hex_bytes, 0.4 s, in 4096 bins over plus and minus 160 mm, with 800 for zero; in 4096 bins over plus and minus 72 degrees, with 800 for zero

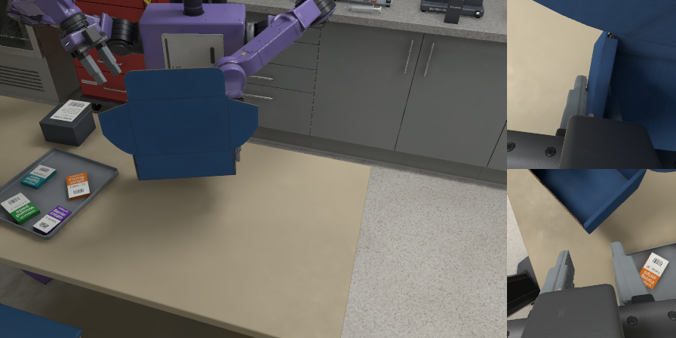R -369 562 1038, 49 83 -27, -48 0 -88, 44. L -51 743 932, 4 91 -40, -100 0 -9, 13. Base. Camera 1716, 0 64 76, 100 0 0

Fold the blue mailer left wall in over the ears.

7F180B7F47F77FD80B87980380D7F97FD80080FF027FB80080D
